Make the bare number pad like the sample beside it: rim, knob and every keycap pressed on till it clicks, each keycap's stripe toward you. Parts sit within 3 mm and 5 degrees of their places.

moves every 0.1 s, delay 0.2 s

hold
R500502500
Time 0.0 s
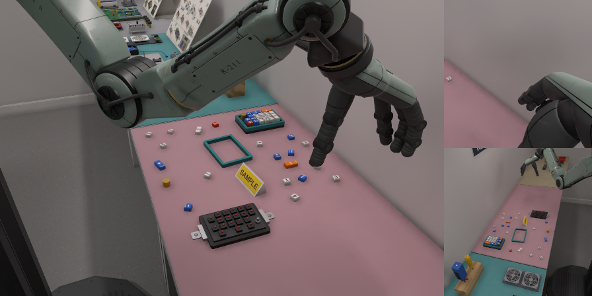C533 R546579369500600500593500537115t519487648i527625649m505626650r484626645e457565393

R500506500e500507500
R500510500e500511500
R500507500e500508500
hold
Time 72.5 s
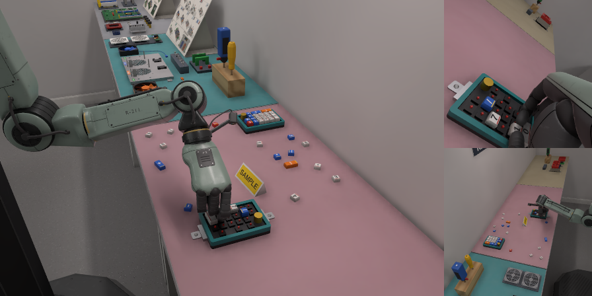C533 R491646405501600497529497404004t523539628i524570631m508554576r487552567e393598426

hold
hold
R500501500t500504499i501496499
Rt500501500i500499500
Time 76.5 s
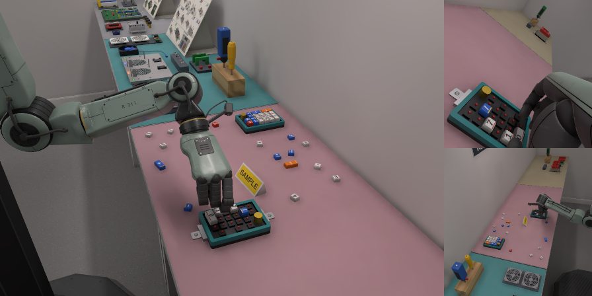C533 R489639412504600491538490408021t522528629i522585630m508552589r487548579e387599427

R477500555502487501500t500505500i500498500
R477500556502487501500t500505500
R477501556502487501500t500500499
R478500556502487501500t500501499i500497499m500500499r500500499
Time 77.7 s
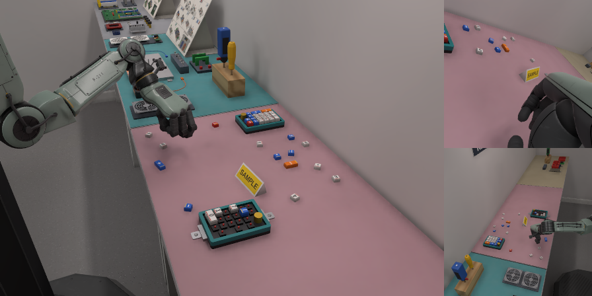C533 R460641486504600496584494445014t522533629i523579630m508552590r487548579e381599432

R488511531501493501500
R493508520501495501500
R497504510
R499501503
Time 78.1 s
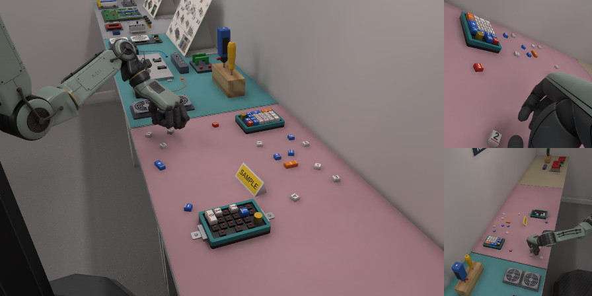C533 R453646502504600497590496457014t522533629i523579630m508552590r487548580e383599437

hold
hold
R501503502501501500500t500503500i500497500
R502507504501502500500t500505500i500495500
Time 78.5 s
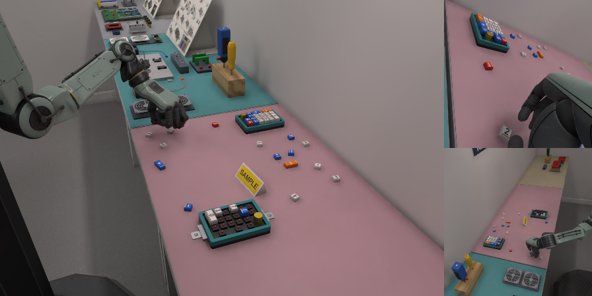C533 R453646504503600498591496458014t522533629i523579630m508552590r487548580e383599438

R502510504
R501511503500501500500t500501499i500499499m500500499r500500499
R500508502t500498500i500499500m500501500r500500499
R500504500t500501500r499500500
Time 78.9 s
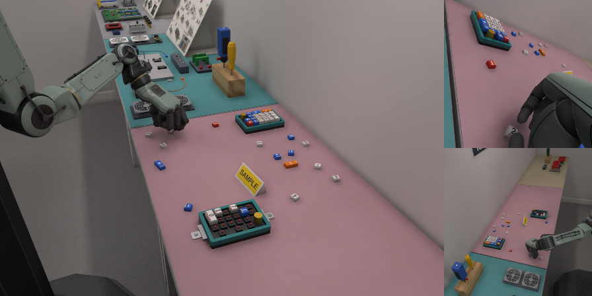C533 R454650505503600499590496456007t522537628i524575630m508552590r487548580e383598439

R500502500t500499500i500498500m500500499r500500499
Ri500499500m500500501r500500501
R500500500t500499500m500500501
Rt500503499i500498499m500500499r500500499
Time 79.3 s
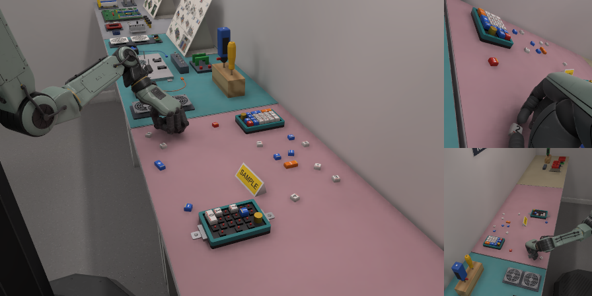C533 R454652506503600499590496456008t522536628i524574630m508552590r487548580e384598439

Rt500502500i500498500m500501500r501500500
Rt500504500i500496500m500500501r501500500
Rt500503501i500496501m500500501r500500501
Rt500503501i500495501
Rt500498500i500499500
Rt500501499i500498498m500500499r500500499
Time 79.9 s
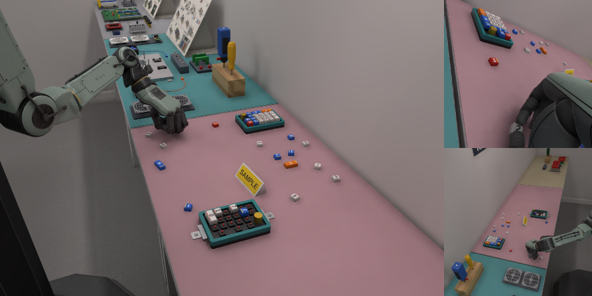C533 R454652506503600499590496456003t522540629i524571632m508552590r487548580e383598439

Rt501503498i501496497m500500496r500500496
Rt501507498i501494497
R500499500m500500496r500500496
R500495500m500500496r500500497
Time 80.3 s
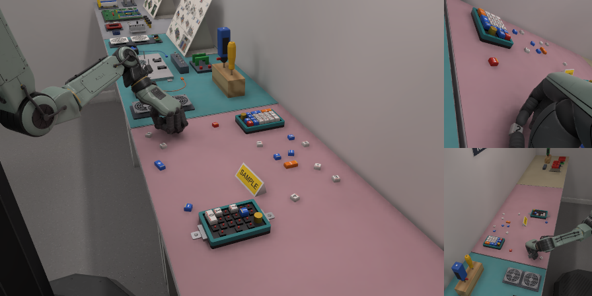C533 R454652506503600499590496456003t522539629i524570631m508553587r487548577e383598439

R501489498m500500496r500500497
R504480489500498501500t500506497m500500496r500500497
R509474478500495501500m500500496r500501497
R515477464500493501500
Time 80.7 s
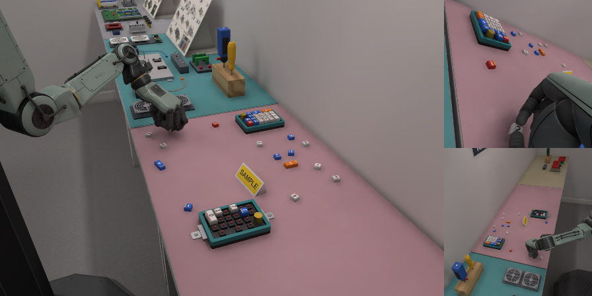C533 R454646504503600499590497457003t522539629i524570631m508553582r487548573e383599438

R519484454501491502500m500500497r500501497
R520493451501490502500m500501497r500501497
R520498451500490501500
R519500453500491501500
